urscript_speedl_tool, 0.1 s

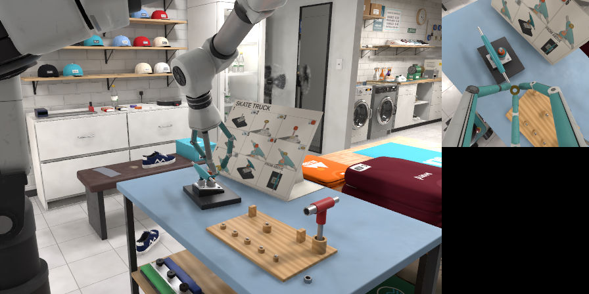R -11 297 906, 19 91 36, 82 6 -57, 20, tips 0 -18 199, 14 7 199, -14 8 199. Base. Camera 437, 0 25 97, 100 0 0

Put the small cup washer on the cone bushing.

speedl(in_tool([0.129, -0.118, 0.033, -0.07, -0.55, 0.08]), a=5)
rq_move(247)
set_thumb([0.000, 0.000, 0.000])
set_index([0.000, 0.000, 0.000])
set_middle([0.000, 0.000, 0.000])
set_base([0.000, 0.000, 0.00])
